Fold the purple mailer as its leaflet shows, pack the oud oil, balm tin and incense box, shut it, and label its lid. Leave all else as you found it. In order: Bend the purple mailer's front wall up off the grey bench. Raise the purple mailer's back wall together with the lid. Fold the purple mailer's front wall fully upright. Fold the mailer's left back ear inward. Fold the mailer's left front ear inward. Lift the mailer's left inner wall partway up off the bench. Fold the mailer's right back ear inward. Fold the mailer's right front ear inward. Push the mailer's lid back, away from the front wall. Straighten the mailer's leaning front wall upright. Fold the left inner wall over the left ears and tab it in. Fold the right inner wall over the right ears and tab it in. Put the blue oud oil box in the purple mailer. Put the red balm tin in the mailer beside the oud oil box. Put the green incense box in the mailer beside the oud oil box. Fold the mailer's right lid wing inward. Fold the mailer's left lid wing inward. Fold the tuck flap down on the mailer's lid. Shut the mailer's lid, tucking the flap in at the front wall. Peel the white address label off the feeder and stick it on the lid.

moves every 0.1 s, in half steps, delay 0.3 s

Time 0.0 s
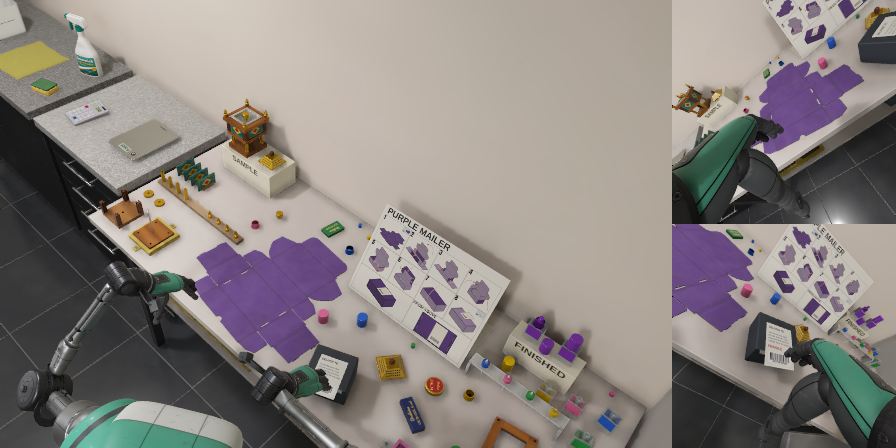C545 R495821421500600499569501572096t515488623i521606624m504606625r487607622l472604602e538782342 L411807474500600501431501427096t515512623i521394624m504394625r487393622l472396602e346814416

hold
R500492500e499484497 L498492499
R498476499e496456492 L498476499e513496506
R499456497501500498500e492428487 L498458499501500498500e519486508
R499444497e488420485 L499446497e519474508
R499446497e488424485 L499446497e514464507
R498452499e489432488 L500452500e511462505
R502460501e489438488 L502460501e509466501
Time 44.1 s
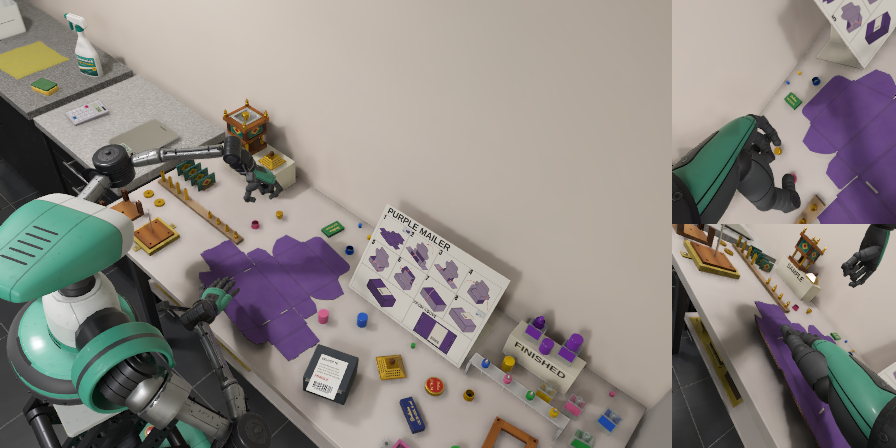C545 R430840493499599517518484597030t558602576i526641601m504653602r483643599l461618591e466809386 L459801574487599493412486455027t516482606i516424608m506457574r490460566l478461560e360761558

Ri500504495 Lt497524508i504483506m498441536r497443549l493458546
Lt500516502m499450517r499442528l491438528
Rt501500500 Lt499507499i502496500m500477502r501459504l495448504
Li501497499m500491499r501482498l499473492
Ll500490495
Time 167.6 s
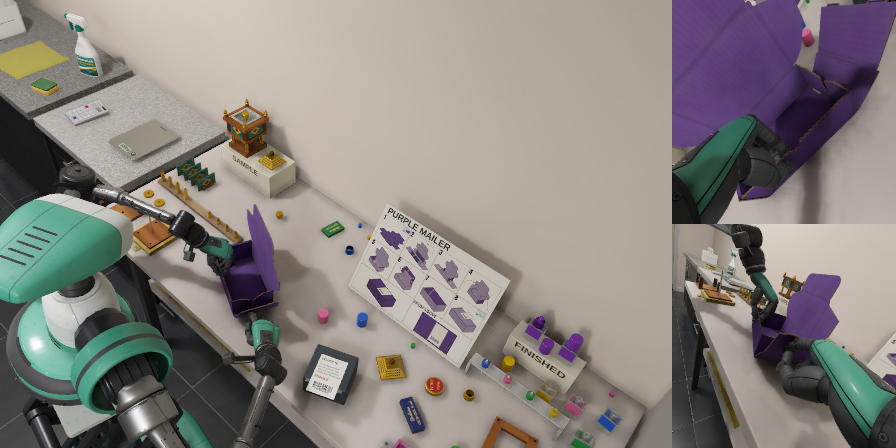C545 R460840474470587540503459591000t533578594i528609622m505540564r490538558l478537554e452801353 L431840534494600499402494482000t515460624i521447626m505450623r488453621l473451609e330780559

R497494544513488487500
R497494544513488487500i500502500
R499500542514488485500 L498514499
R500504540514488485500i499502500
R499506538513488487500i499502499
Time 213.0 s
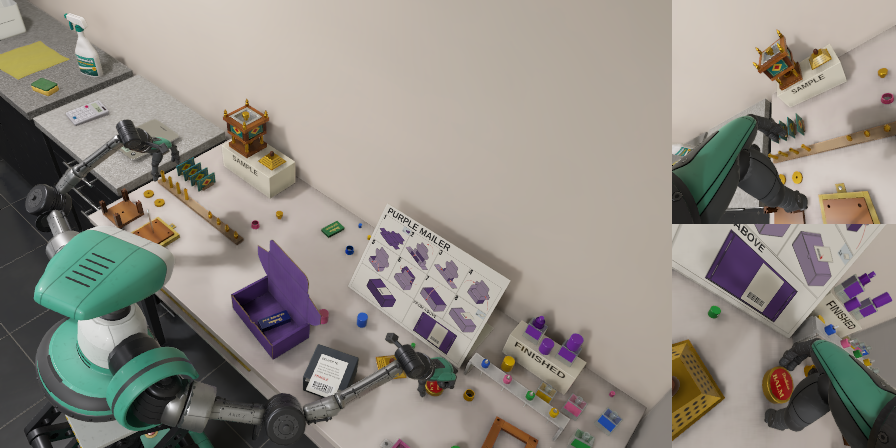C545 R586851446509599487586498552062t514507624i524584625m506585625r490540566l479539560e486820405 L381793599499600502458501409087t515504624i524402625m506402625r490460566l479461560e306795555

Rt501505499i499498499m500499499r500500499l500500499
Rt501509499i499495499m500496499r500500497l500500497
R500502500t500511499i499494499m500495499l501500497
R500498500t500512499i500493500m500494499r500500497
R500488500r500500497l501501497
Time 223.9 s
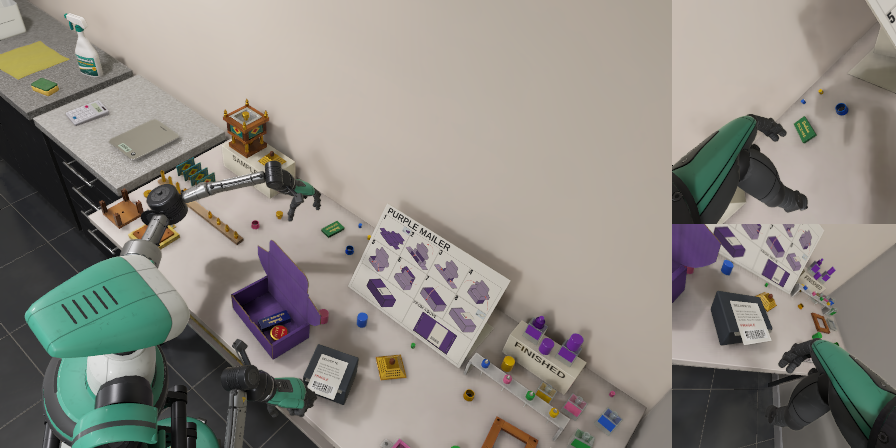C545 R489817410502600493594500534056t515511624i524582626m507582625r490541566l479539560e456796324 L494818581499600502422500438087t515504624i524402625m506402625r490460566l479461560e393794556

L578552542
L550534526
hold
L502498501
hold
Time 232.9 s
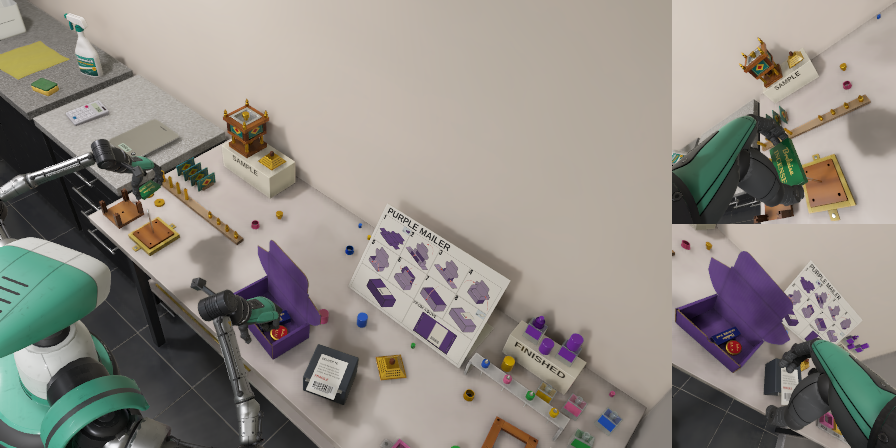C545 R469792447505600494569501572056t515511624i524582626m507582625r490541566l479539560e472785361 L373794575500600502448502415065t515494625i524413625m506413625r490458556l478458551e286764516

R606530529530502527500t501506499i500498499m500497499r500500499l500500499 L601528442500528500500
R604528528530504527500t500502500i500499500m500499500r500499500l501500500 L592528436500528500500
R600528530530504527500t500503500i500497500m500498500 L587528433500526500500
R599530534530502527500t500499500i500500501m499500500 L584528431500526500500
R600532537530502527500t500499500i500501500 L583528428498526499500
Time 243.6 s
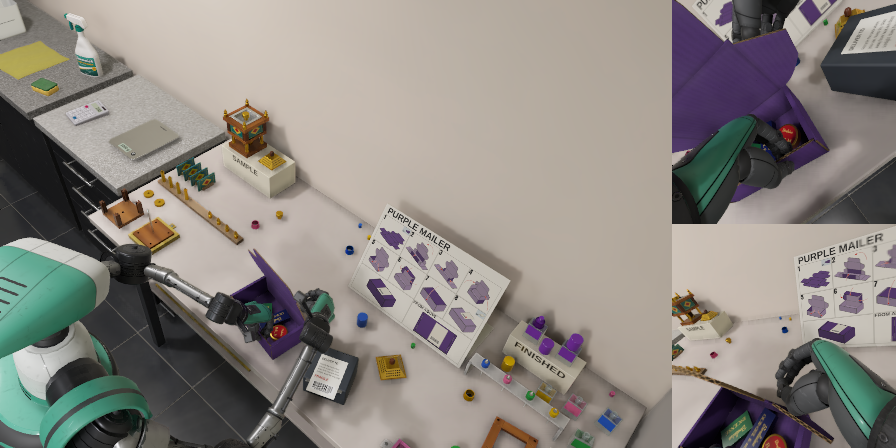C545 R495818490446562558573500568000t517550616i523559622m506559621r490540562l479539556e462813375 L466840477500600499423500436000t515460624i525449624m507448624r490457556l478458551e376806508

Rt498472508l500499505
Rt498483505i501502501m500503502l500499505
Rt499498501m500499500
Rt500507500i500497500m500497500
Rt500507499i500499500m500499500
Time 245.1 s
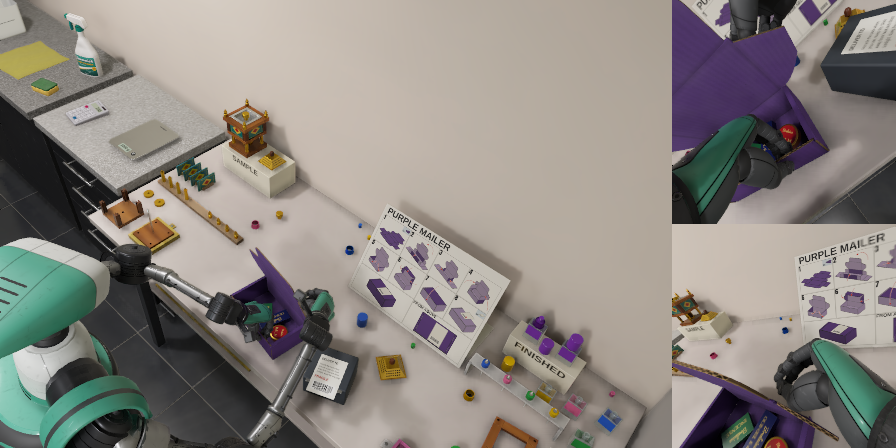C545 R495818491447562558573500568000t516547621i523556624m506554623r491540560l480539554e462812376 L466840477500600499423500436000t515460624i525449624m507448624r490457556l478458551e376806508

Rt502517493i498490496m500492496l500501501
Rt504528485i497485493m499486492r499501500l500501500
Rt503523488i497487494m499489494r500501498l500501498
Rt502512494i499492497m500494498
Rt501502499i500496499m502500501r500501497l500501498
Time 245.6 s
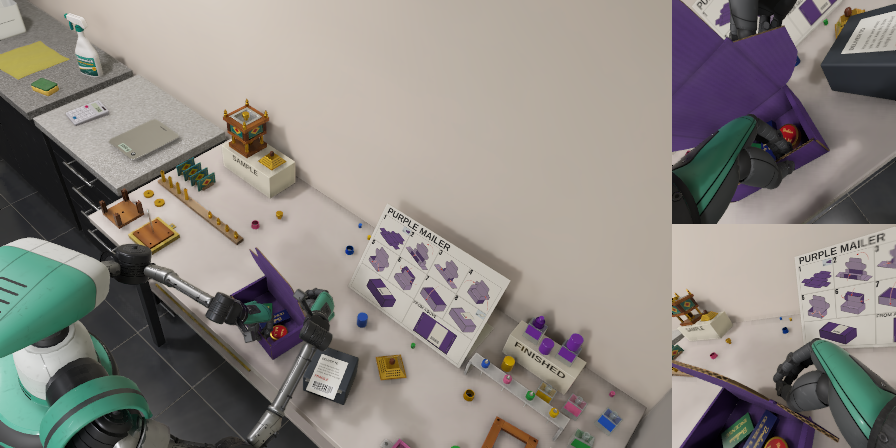C545 R495818491446562558573500568000t515547621i523554624m506553623r490541559l479540553e462812376 L466840477500600500423500436000t516460624i525449625m508448625r490457556l478458551e376806508

Rt500494501i501500500m501503502l500501498
Rt499491503i500501501m501504502r499501498
Rr500500501l501499501
Rr500499503l501499503
Rt500504499i499497499m500498499r500499504l501499504
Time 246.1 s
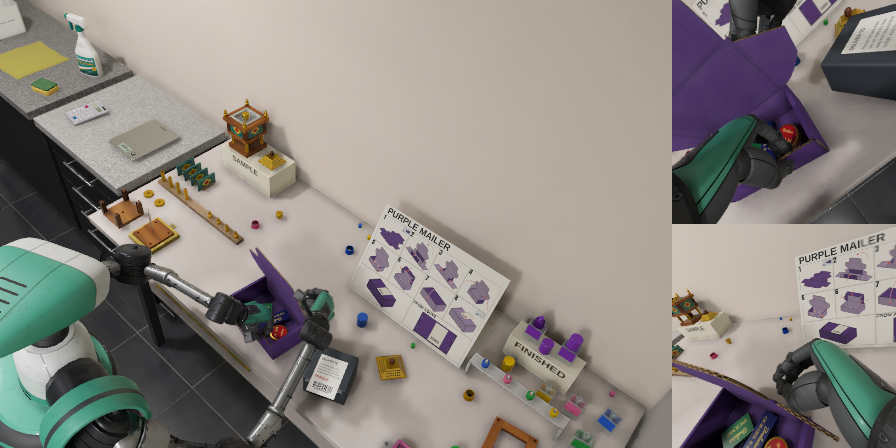C545 R495818491447562558573500568000t516547620i524555625m505552623r490543556l478542550e462812376 L466840477500600500423500436000t516460624i525449625m508448625r490457556l478458551e376806508

Rt502518492i498490496m499492496
Rt504529484i497485493m499486492r500501500l500500501
Rt503523487i497488494m499489494r500501497l500500498 Lt507465481m496516491
Rt502512494i497493497m501495497
R502502501t500499500i498498499m502502501l500501498
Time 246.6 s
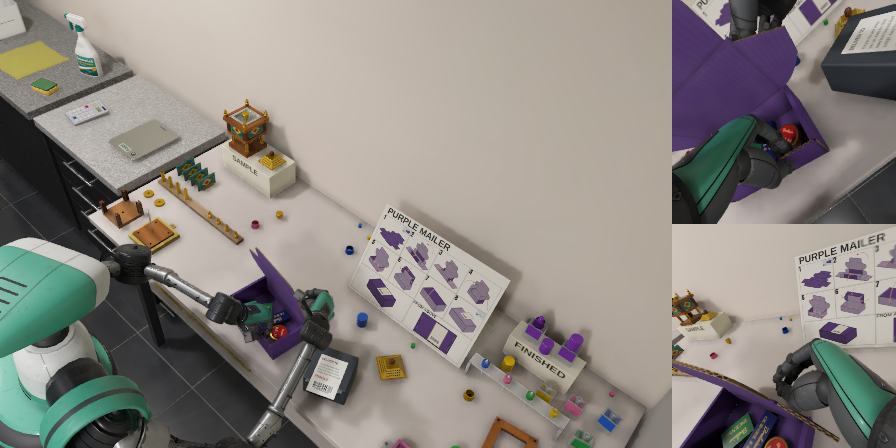C545 R495818491447562558573500568000t515547621i524553624m505553623r490542559l479541554e462812376 L466840477500600500423500436000t516460624i525449625m508448625r490457556l478458551e376806508

Rt499491503i500501501m502505503r500501498l500501498
Rt498488503i501502501m501506503
R500500500m500506503r500500501l501500501
Rr500499503l501499502
Rr500499503l501499503
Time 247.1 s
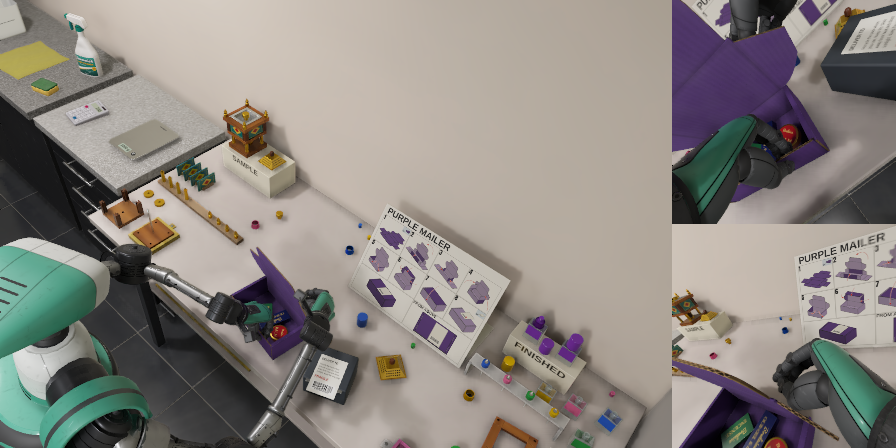C545 R495818491447562558573500568000t516552619i524555625m505550622r490543556l478542551e462812376 L466840477500600500423500436000t516460624i525449625m507448625r490457556l478458551e376806508

Rt500510497i498494498m500495498r500499503
Rt503523490i497487495m499488494r500499501
Rt504528486i496485493m499486492r499500499l500500499
Rt503517492i497491496m500491495r499501497l500500498
Rt501504498i498497498m502499499
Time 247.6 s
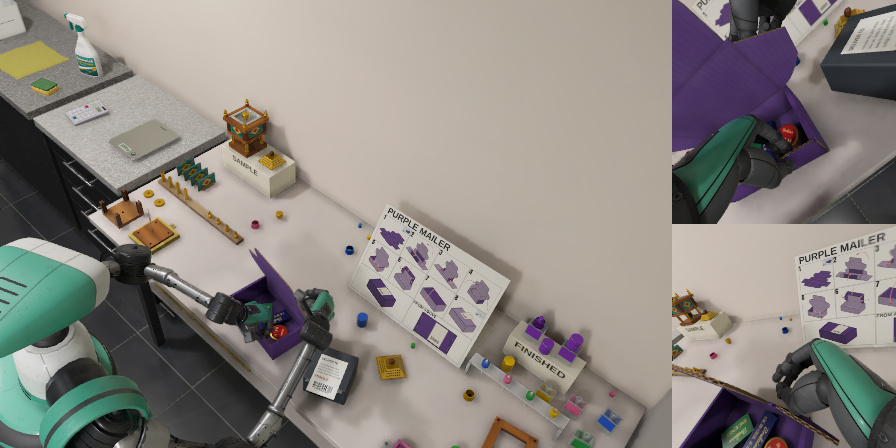C545 R495818491447562558573500568000t514544621i525555625m505554624r490542559l479541553e462812376 L466840477500600500423500436000t516460624i525448625m507448625r490457556l478458551e376806508

Rt500490505i500503502m502507504r500501498l500501498
R512500503t499487505i501504502m501508504r500500499l500500499
R533502508t498475506i502512503m500516505r500500502l501499502
R554510505498500499500t497464507i502523504m500522505r500498507l500499505
R566522491493500496500t497458507i502526504m500527505r500498506l500499505
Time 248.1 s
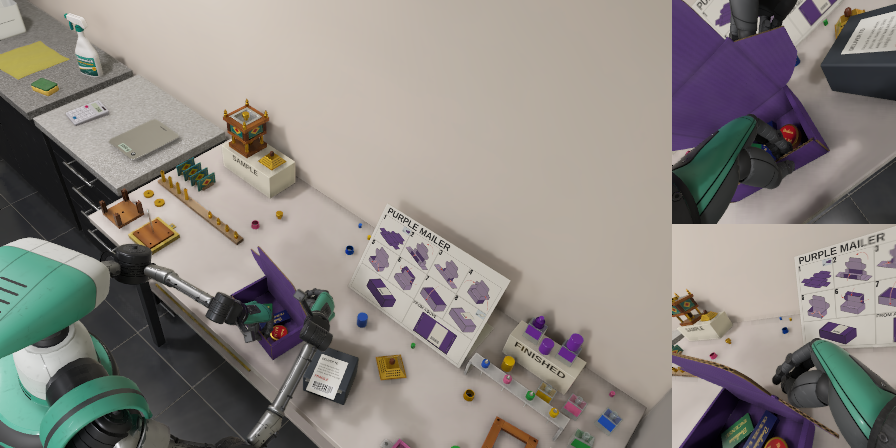C545 R495818491447562558573500568000t516558616i524552624m505547621r490543556l478541551e462812376 L466840477500600500423500436000t516460624i525448625m507448625r490457556l478458551e376806508

R559528476493502493500i501517501m501520502r500499503l500499503
R541526470i499506498r500500502l500500502
R525524469t501496501m501504500r500500502
R521524468t501499501i498500499r500500502l501500502
R511522469r500500502
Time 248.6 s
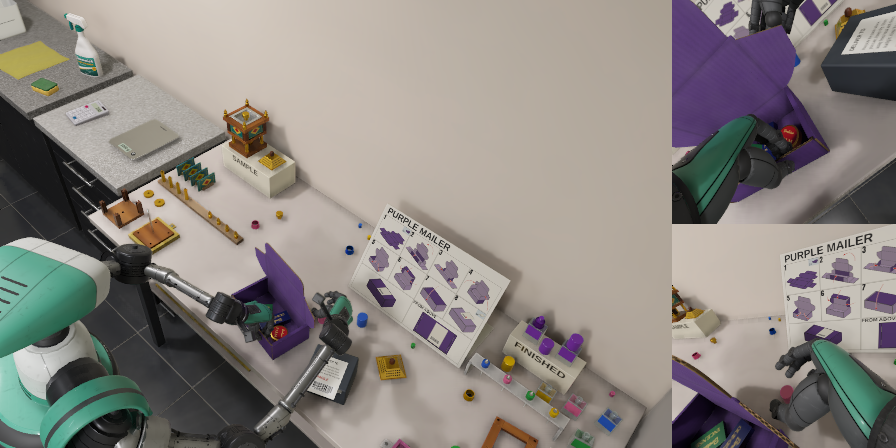C545 R508823489449565556574500568044t513517622i527578628m505576626r490540562l478540556e463809381 L467840477500600500423500436000t516460624i525448625m507448625r490457556l478458551e376806508

R492516473r500500502e499508466
R475512476i500500499l500500501e496510459
R467510478t501501501i499499499e490514460
R463510483
R458510487t501500501
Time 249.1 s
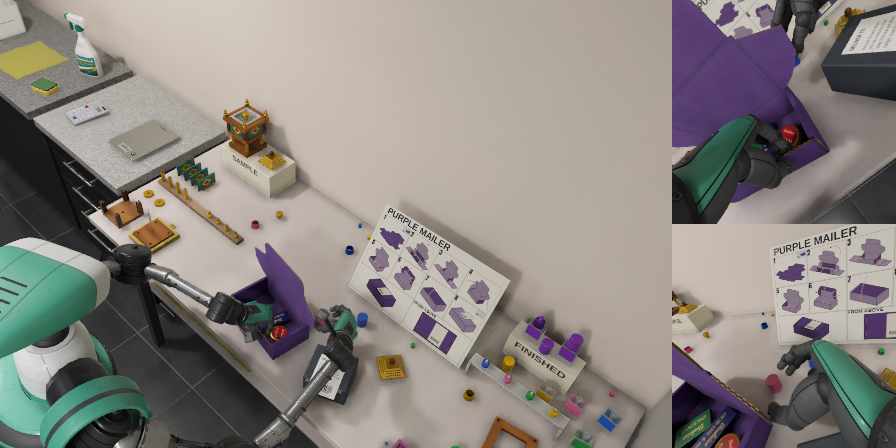C545 R510828481449565556574500567047t514515623i524578626m506578626r490540566l479540559e463811376 L467840477500600500423500436000t516460624i525448625m507448625r490457556l478458551e376806508

R457506496t501498501
R457500503t501496501
R467496507t501494501
R482496505t501494501
hold
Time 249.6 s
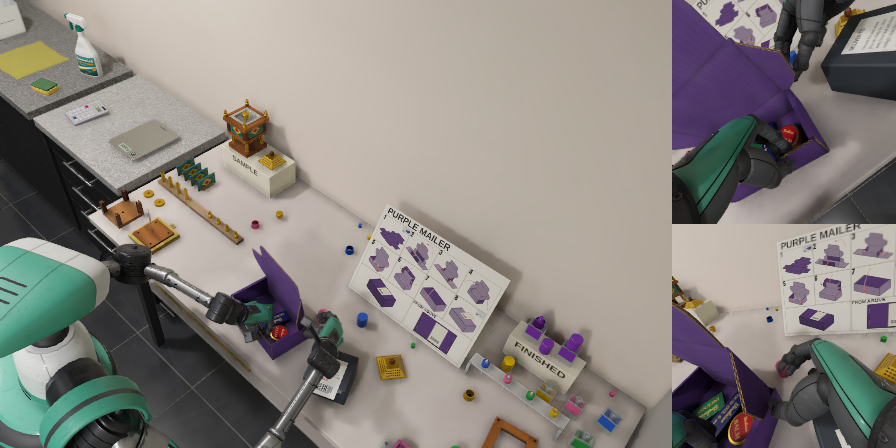C545 R500830478449565556574500567042t515521624i523577626m506578626r490540566l478540559e460814366 L466840477500600500423500436000t516460624i525448625m507448625r490457556l478458551e376806508

Rt501496500
Rt501496500
R497496505t501496500
R492486512501500503500
R486476517504500505500t501503500i500498500m500498499
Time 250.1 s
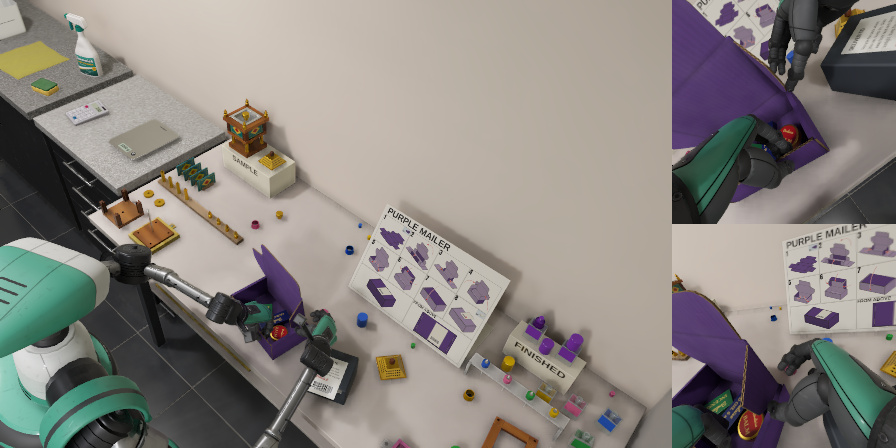C545 R497829478449565556574500567045t515517625i523577626m506578626r490540566l478540559e459815365 L466840477500600500423500436000t516460624i525448625m507448625r490457556l478458551e376806508

R483472522507500504500t502509499i500496500m500495499r500500498l501500498
R483474525505500503500t503517497i500492499m500492498r500500497
R486476524t504527493i499487497m500487496r500500497l501500497
R492482523t504526493i499487497m500489497r500500497
R495488523t505529491i498485497m500489497r500500497l500500498
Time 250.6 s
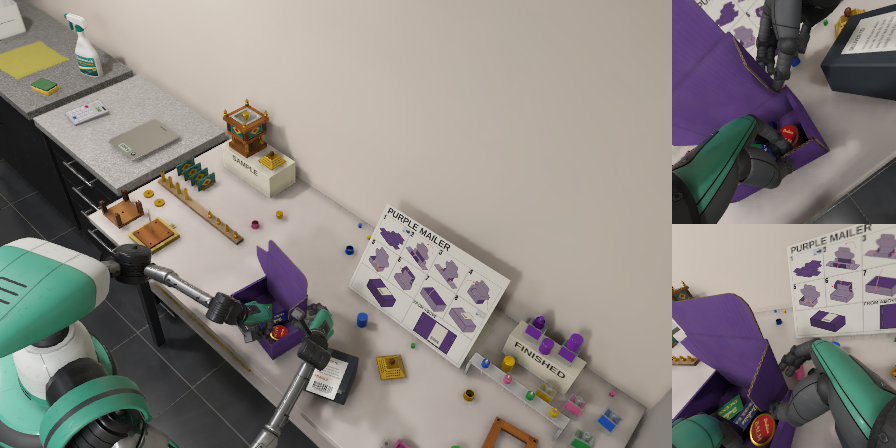C545 R494825482447562558574500568039t513520624i523574626m506574625r490540565l479540558e460815367 L466840477500600500423500436000t516460624i525448625m507448625r490457556l478458551e376806508

R498494518t506533488i498484496m500488496r500500497l500500498
R500496512m500488496r500500497l500501498
R499496509t506534488r500501497l501501498 Li494517492m498514492
R500496507l500501498
R499496504
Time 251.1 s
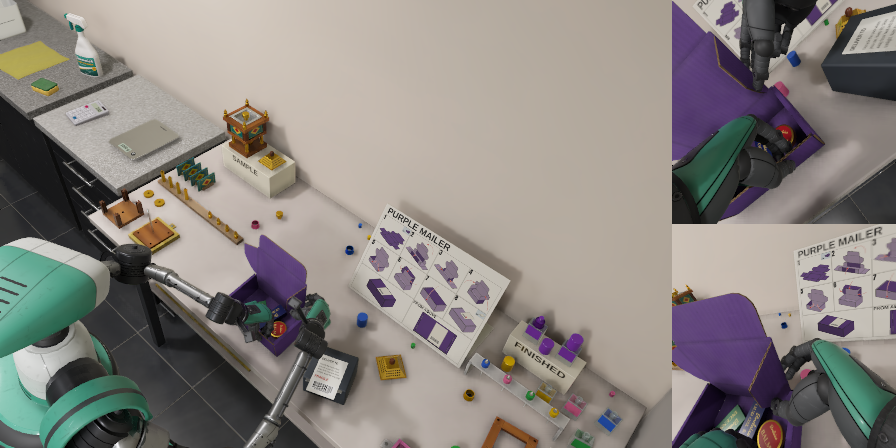C545 R492822487447562558574500568033t512522624i523572625m506569624r490540560l479540555e460814371 L467840477501600500423500436000t517460624i525447625m507449624r490457556l478458551e376806508

R501498503r500501498l500501498 Li491517491m500511494
hold
hold
Rr499501499
R500498500 Lt504465480
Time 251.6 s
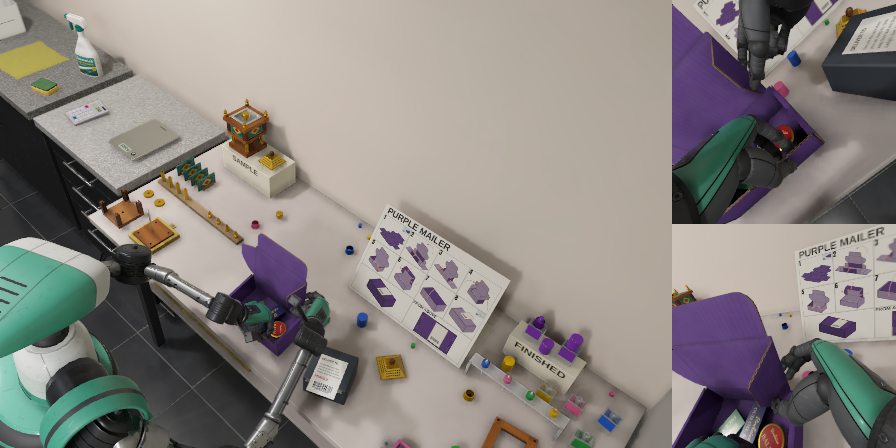C545 R492821489447562558574500568032t512523624i523571625m506569623r490541558l478541552e461814372 L467840477501600500423500436000t519460624i527447625m504451624r490457556l478458551e376806508

hold
R500498500
R500498500
Lt504466481i497519491m502512493
hold
hold
Lt502466481m498512493
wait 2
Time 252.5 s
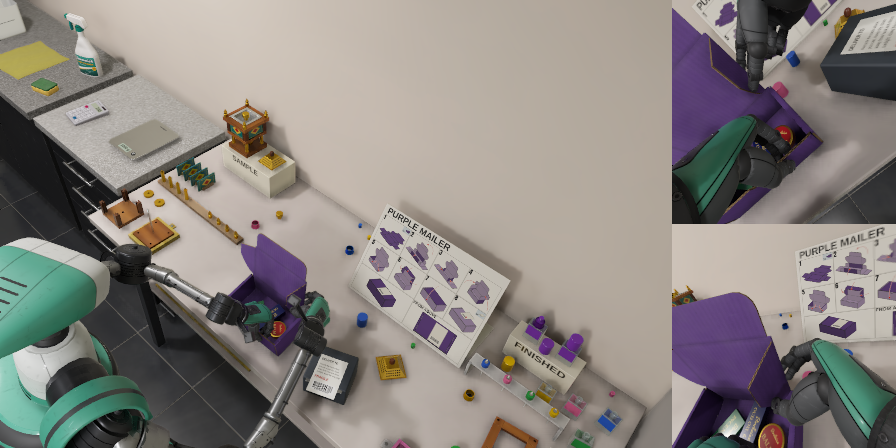C545 R492821489447562558574500568032t512523624i523571625m506569623r490542556l478542551e461814372 L467840477501600500423500436000t518460624i523447625m507449625r490457556l478458551e376806508

R504508498
R509518494498500499500t506532489
R513522487t505523493i499491498m500494498r500500502l500499501
R515520481t504505499i500501500m500504501r500499504l500499503 Lt501466481
R511518464501500503500t503492500i500508500m500511502r500498508l501498506 L498504499
R512514453t503489500i500508500m500512502l501499505 L497502501
R521504457502500501500t502487500i500506500m500508501r500499505
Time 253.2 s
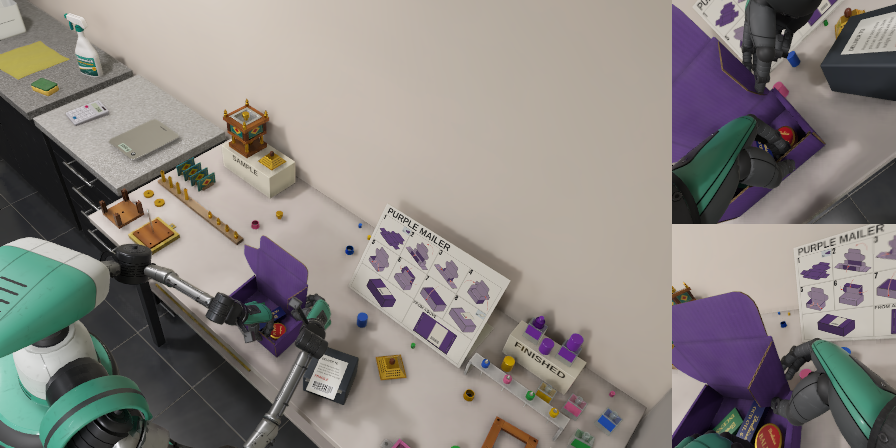C545 R493824488447563557574500568032t512523624i523572625m506569623r490542557l478542551e460815372 L467840477501600500423500436000t517459624i523447625m508448625r490457556l478458551e376806508

R535498473t501491500i500502500l500500502
R544490488t500498500r500500502l500500502
R544482495t500502500
R532474499 Lt501467482i497518492m497514493
R516474501l500499501
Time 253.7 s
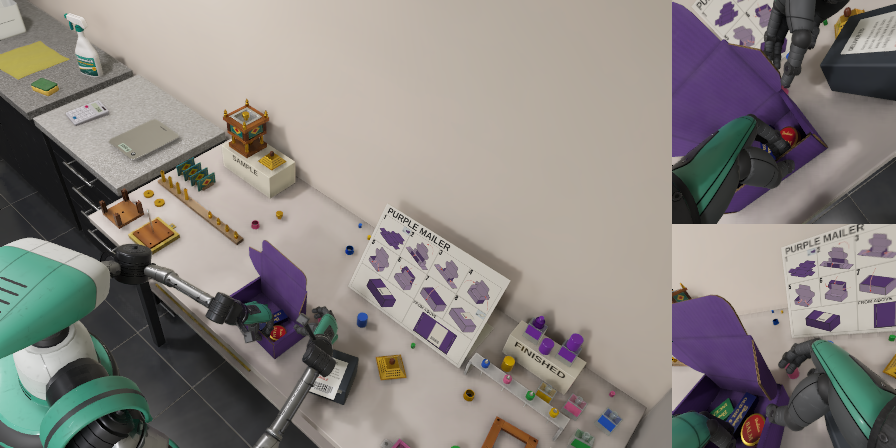C545 R499827478447562558574500567054t515511624i524581625m506581625r490540565l479540558e460815366 L466840477500600500423500436000t516459623i523447625m508448625r490457556l478458551e376806508

R506482502
hold
Rl501500500 Li500519491m499515491
hold
hold
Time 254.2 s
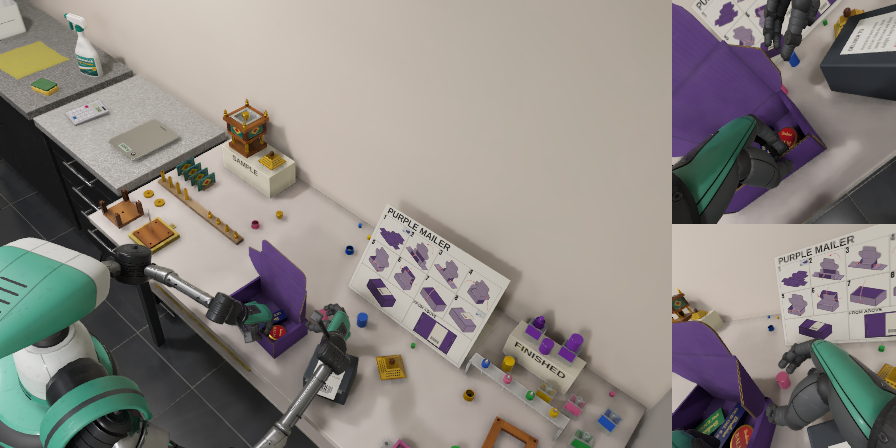C545 R506821478447562558574500568053t515513624i524581625m506581625r490540566l478539560e462812369 L466840477500600499423500436000t514459623i519447625m505447625r490457556l478458551e376806508

hold
R482496517500488500500t500503500i500499500m500499499 L501508498t501467482i498517492m496514492
R467494531500480500500t500508500i500496500m500496499r500500498l500500498 L501512498
R462494532500484500500t500502500i500499500m500499500r500500499l500500499
R467500521t500498501l500500501 L498512499i493514494
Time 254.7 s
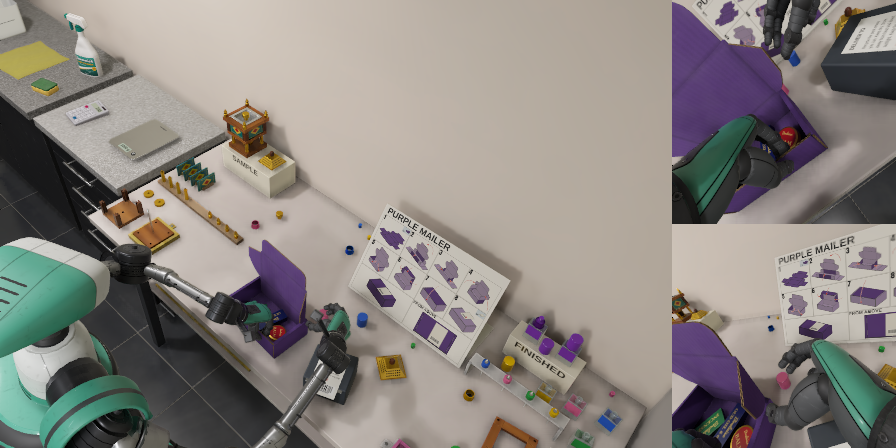C545 R506821478447562558574500568053t515513624i524581625m506581625r490540566l479539560e462812369 L466840477500600499423500436000t516459623i521447625m508448625r490457556l478458551e376806508

R473502516r500500501l500500501
R477502516502500501500
R483502518t500498500e501500503 Li496517492
R486502517t501502499i500498500m500498500
R488500514t501505499
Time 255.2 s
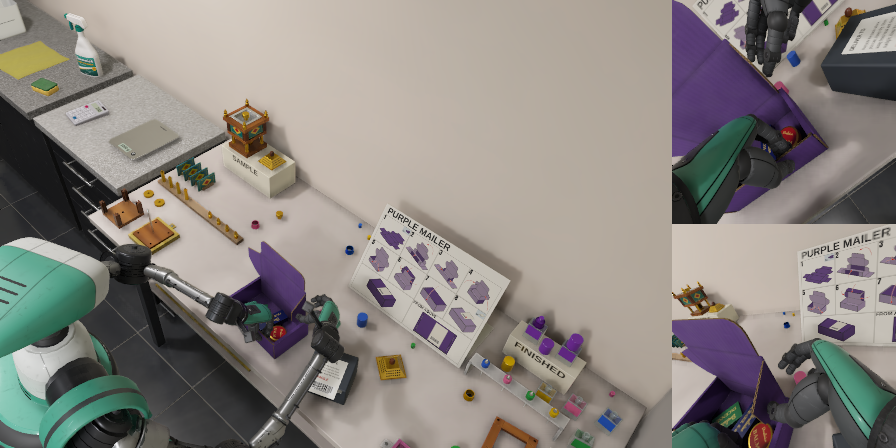C545 R497821484441562552567500574049t515515625i524579625m506579625r490540566l479539560e462812374 L467840477501600499423500436000t516459624i523447625m509448625r490457556l478458551e376806508

R490500512t501513498i500495500m500495499r500500498l500500498 Li494515493
R491502511t502523496i499490499m500491498r500500497l501500497
R492502512t502525494i499488498m500489497r500500497
R492502512t503528491i499485497m500486496r500500497l501501497
R492500512t502516495m500491498r500500497
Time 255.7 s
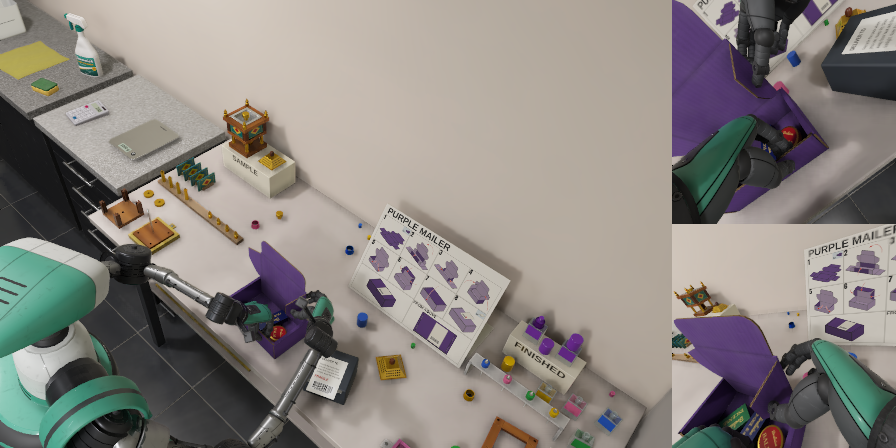C545 R493821488441562553567500575043t515519624i524577625m506577625r490540566l478539559e462812375 L466840477501600500423500436000t517459624i526447625m509448625r490457556l478458551e376806508

R492500512t502512496i499490498m499492498r500500497l500500498
R495500511t502515494i499487496m499489497r500500497l500500498
R496500509t502516494i499488497l500501498 Lt501467482i496516492
R496500509t501516493m500492498r500501497l500501498
R498500511t501517492l500501498
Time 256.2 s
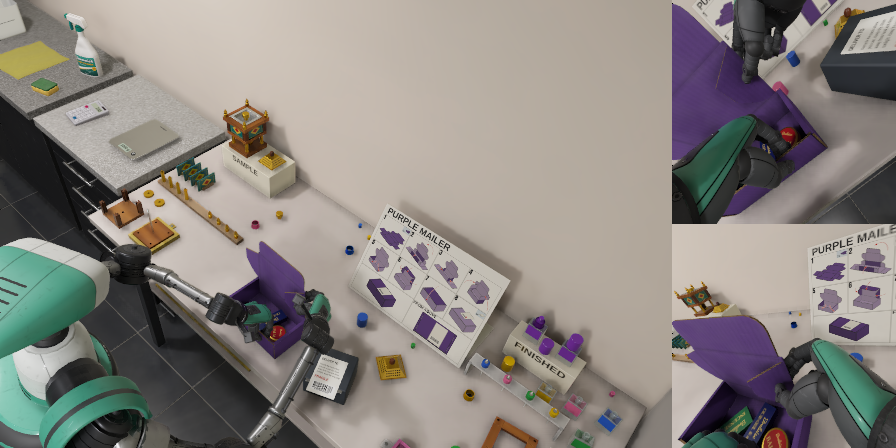C545 R491821490441561553567500574006t516541620i523563623m506563621r490540561l479540555e461813376 L466840477501600500423500436000t516459624i524447626m509448625r490457556l478458551e376806508

R498502511t501519491i499490497m500491497
R499502509t502520491r500501499l500501499
R499502509t502521490i499488496m500489496
Rr500501499
Rt501521490m499489496r500501499
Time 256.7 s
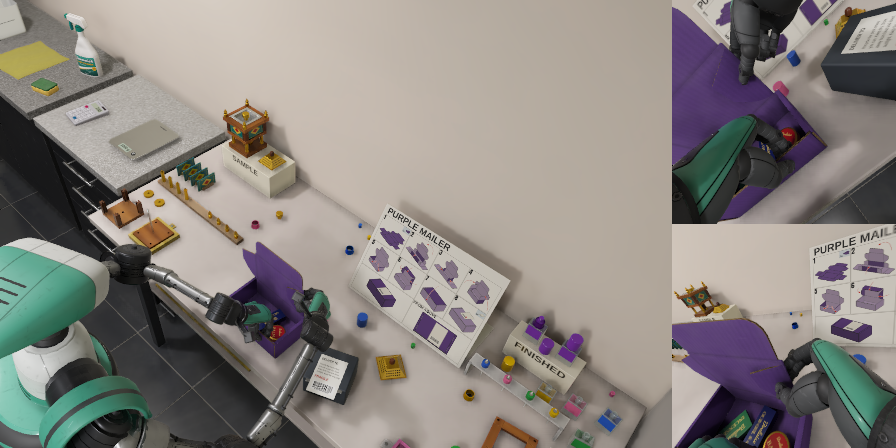C545 R491821492441561553567500574000t516543620i523558623m506558621r490541557l478541552e461813377 L466840477501600500423500436000t517459624i525447625m509449624r490457556l478458551e376806508

Rt500520491i498489496m499490496r500502499
Rt501522489i498488496m499489495
Rt501524488i498487495m500487494
hold
hold
R503502492500504500500 L500506500
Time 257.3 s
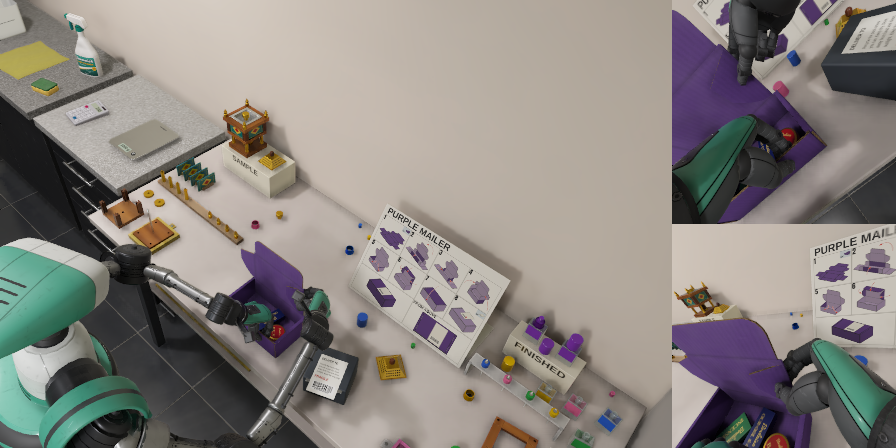C545 R491821492441561553567500574000t516543621i524557624m506557622r490543556l478542551e461813378 L466840477501600500423500436000t517459624i525447625m509449624r490457556l478458551e376806508

R508500484500508500500 L498504499500502500500
R513500477500510500500t500522490i497488496m497489495
R512498479500508500500t499517493i498491497m498491496
R512498489t500506498i499497499m500497499 L500504500
R513496499t500500499i500500499m501500500
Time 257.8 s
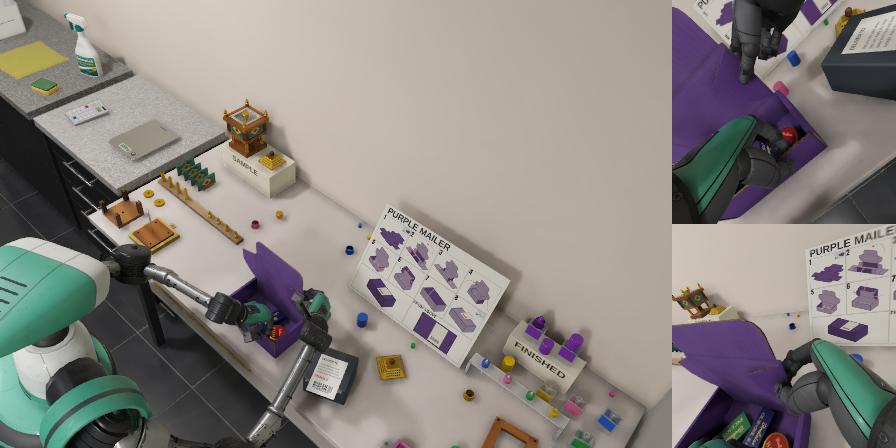C545 R492821491443562555569500572000t517543622i524557624m508557623r490543556l478542551e461813376 L466840477501600500423500436000t517459624i526447625m509448625r490457556l478458551e376806508

R509496501t500499499i500501499m501502500
R502496497t500499499i501502499
R500498493t500500499i501502500m501503500
R500498488t500495500i500505500m500506500r500499501l500499501
R505498489t499485501i500513501m500514500r500499502l500500503
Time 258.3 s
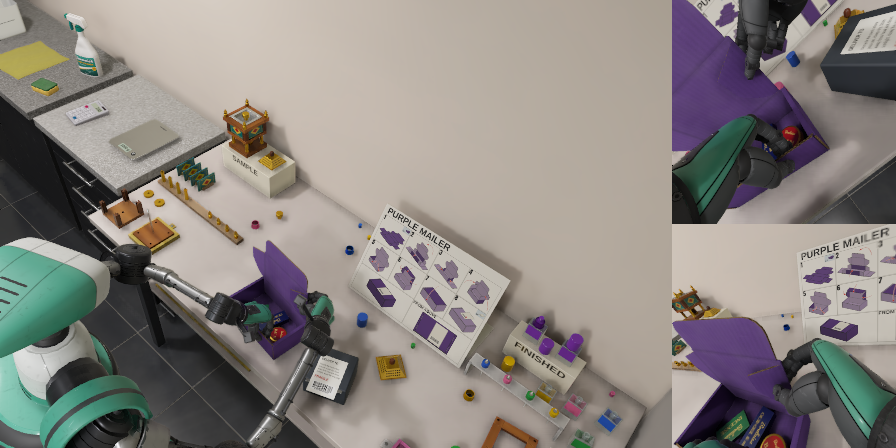C545 R494821489445562556571500570004t517539622i524559624m508558623r490543556l478542551e461813374 L466840477501600500423500436000t517459624i526447625m509448625r490457556l478458551e376806508

R509500487499500502500t499477502i500520501m498519501r500498506l501498505 Lt500474488i495512495m496512494
R514500483t499477501i499514501m498512501r500499504l500499503 L498502499t500491497i498504499m498504499
R518498476t499490500i499504500m498504501r500499507l501498504 Lt500501500i501500500m501500500
R529490464t499500500i499497500r500499505 L499502502t501501500i501499500m502499500
R538480453r500499503l501499503 L498494499t500502499i501498499m501498499
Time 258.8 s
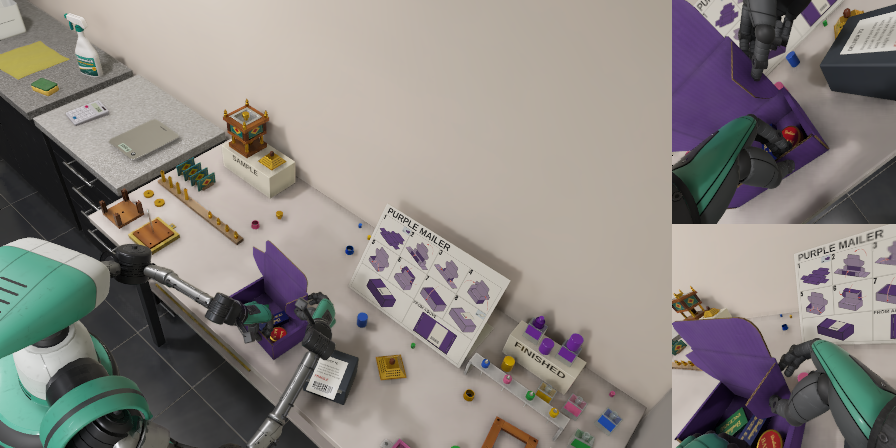C545 R496820486445561556571500570043t516520624i525578625m508577624r490541560l478540555e462813372 L466840477501600500423500437000t516459624i524447625m506447625r490457556l478458551e376806508

R544462440r500500502 L498458496i500498499m501498499
R533452435499500497500t500503500i500498500m500498500 L490422501498500499500t499505500i500494500m501493499r500501501l500501501
R489472440489502491500t500508500i500493500m500492500l500500501 L466426533488500492500t499511501i500489500m500488500r500500503
R437504454479502481500t500511500i500489500m500488500 L438456572478502483500t499516501i500486501m499485501r500501504l500501504e403504568
R404524471472504477500t500502500i500499500m500499500e490486424 L425474596471502479500t499518501i499484501m499484501r500501503e364510576
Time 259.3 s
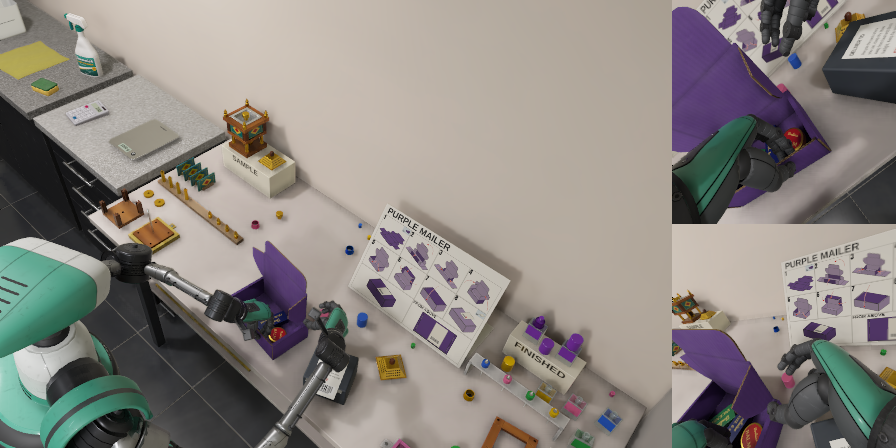C545 R504815474445561556571500570046t515516624i524577625m506578625r490540566l479539559e463810367 L466834477501600499423500436003t517463623i526444625m509444625r490457556l478459551e376805509

R398526483472504477500t501514497i499494499m500495498r500500498l500501499 L424474601469504477500t499511500i498488500m498489500r500503504l501501506
R401528497472504477500t500502500i500496500m500497500r499500500l500501500 L432474599470504480500r500502504
R403530513472504477500t500502501i500496501 L437476600470504480500t500502500r500502503l501501504
R407530532472504477500t500500501i500499500m500500501 L443476604471502479500r500500502l500500502
R410526549472504477500t502517495i499492497m500493497r500500498l500500498 L448476607471502479500r500500502
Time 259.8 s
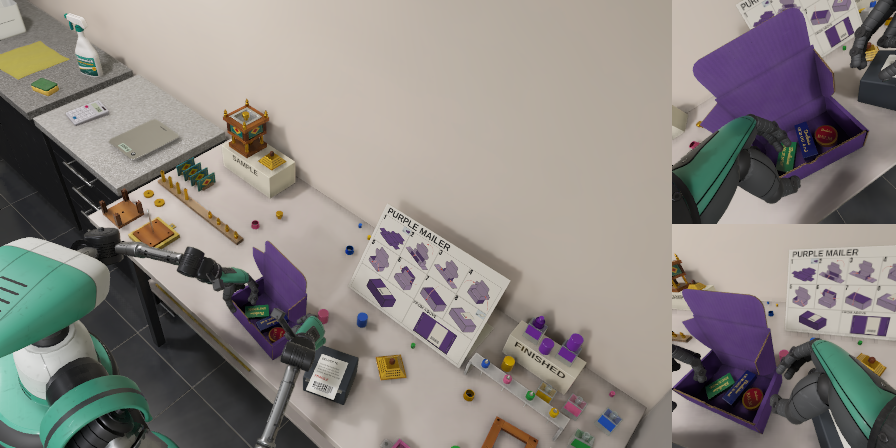C545 R487817465459580544574501567024t515529623i523568625m506568624r490541565l479539559e462806351 L451824495516596479421500438044t515483624i524424626m507424625r490460562l478460557e353805522

R418522563472504477500t500502499i500498499m500499499r501500500l500499500 L462474612471502479500
R424520572472504477500t500496501i500502501m500501501 L479474615471502479500
R433522580472504477500m500503502r500500501 L508478615471502479500
R437520585472504477500 L534486611471502479500
R440520587472504477500 L563498597471504479500e579528497
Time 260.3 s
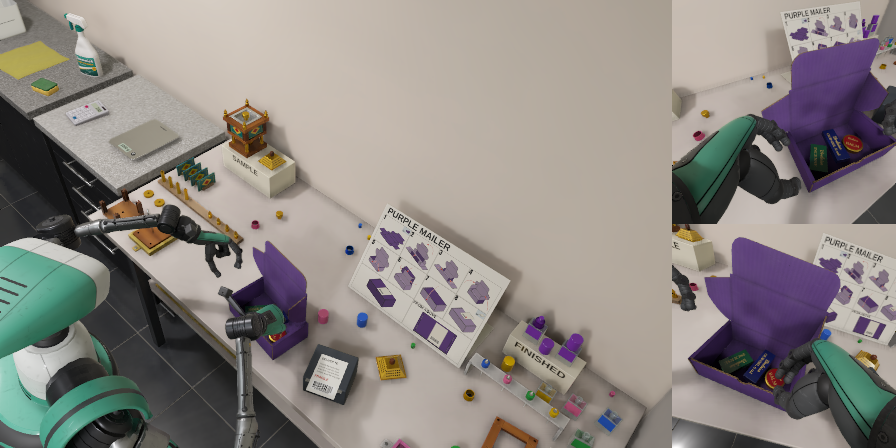C545 R465825475479595524577501564012t516535622i523562624m506563624r490540565l478539559e463809364 L439816522532583455419499441046t515484625i524422625m507423625r490460565l478461559e322799527

R446518582474504478500 L583508578473502480500
R466510552484502485500 L600520549483502486500
R487502520 L603528522
L593534494
L573534481
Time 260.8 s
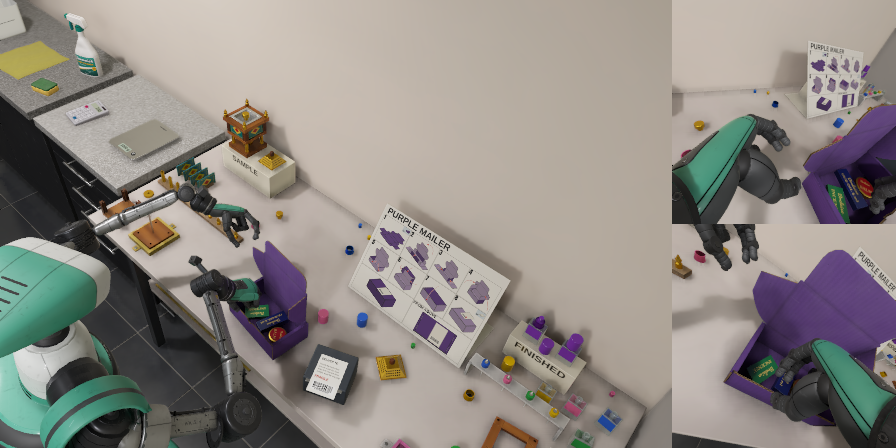C545 R451830495499600500579501561022t515529624i523565625m506565625r490540566l478539559e459807399 L452814546544562435418500443046t515484625i524422625m507423625r490460565l478461559e333803526

L540524483
L514510493
hold
hold
hold
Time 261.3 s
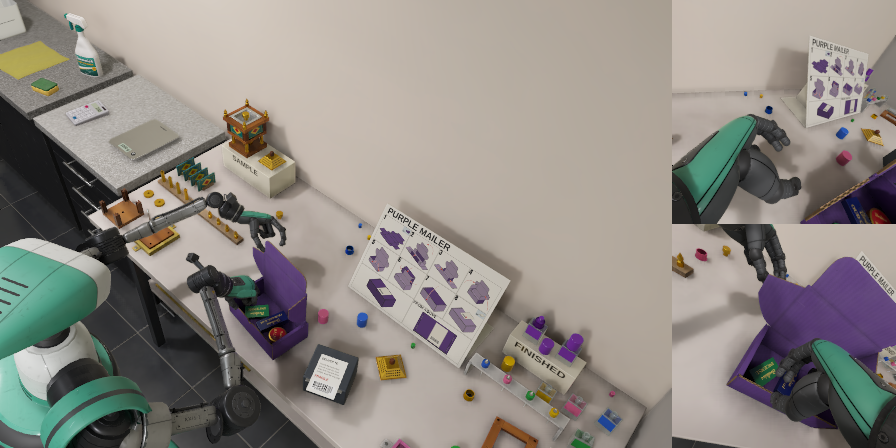C545 R450830495500600500579500561022t515529624i523565625m506565625r490540566l478539559e458807403 L470821546544561434417500444046t515484625i524422625m507423625r490460565l478461559e355804522

hold
hold
L500498500
hold
L501498498
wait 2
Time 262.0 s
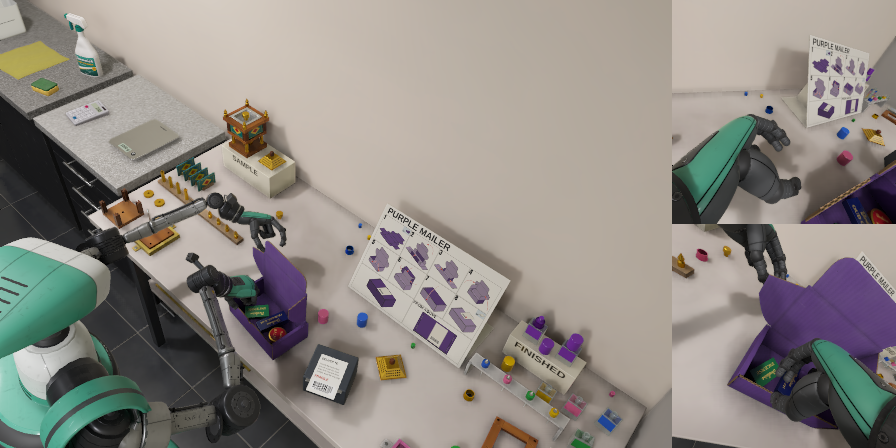C545 R450830496500600500579500561022t515529624i523565625m506565625r490540566l478539559e458807403 L470822546545561435417500444046t515484625i524422625m507423625r490460565l478461559e355804522

R498528496500498500500t500505500i500495500m500495500 L498500496500498500500
R496552492500496500500 L494502494
R496552492t500505500i500494500m500495500e500516481 L492502490
R499530497t500504500i500494500m500495500 L492500490
R500520500t500504500i500494500m500495500 L494500491500498500500
